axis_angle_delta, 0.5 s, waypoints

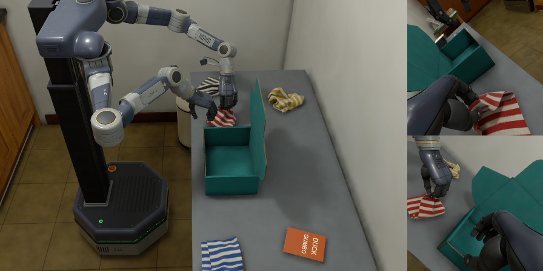R 453 -216 1003, 0 0 -100, 98 20 0, 35, tips 15 22 124, 21 71 125, 4 71 125, -13 72 122, -27 74 110. L 545 -22 890, 0 -4 -100, 0 100 -4, 0, tips 16 -43 122, 21 -57 125, 5 -58 124, -13 -54 122, -28 -55 109. Base. Camera 464 -1420 2044, 0 72 -69, 100 0 0

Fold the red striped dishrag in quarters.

right position: 0.0 -0.1 0.0; gripper: 3.5; thumb: 0.0 0.0 0.0; index: 0.0 0.0 0.0; middle: 0.0 0.0 0.0; ring: 0.0 0.0 0.0; little: 0.0 0.0 0.0
left position: -0.4 2.2 -0.8; rotation: 0.05 0.00 -1.00 6.3; gripper: 0.0; thumb: 0.0 -0.6 -0.2; index: 0.0 0.6 -0.2; middle: -0.1 0.2 -0.1; ring: 0.0 0.0 0.0; little: 0.0 0.0 0.0
base: 0.0 0.0 0.0
